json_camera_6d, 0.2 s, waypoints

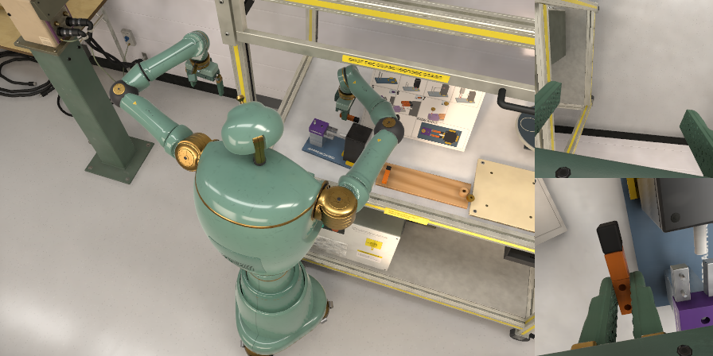R 303 -244 1801, 8 53 85, -46 77 -44, 13. L -222 -335 1716, 7 54 84, -89 -35 29, 110. Base. Camera 1539, -7 -54 -84
{"right": {"position": [0.303, -0.244, 1.801], "rotation": [0.885, 0.354, -0.303, -0.459, 0.773, -0.438], "gripper": 0.013}, "left": {"position": [-0.222, -0.335, 1.716], "rotation": [-0.449, 0.769, -0.454, -0.891, -0.347, 0.294], "gripper": 0.110}, "base": [0.000, 0.000, 0.000]}

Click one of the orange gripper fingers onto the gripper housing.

{"right": {"position": [0.278, -0.238, 1.794], "rotation": [0.884, 0.357, -0.301, -0.461, 0.768, -0.444], "gripper": 0.007}, "left": {"position": [-0.222, -0.335, 1.716], "rotation": [-0.449, 0.770, -0.453, -0.891, -0.347, 0.293], "gripper": 0.110}, "base": [0.000, 0.000, -0.001]}
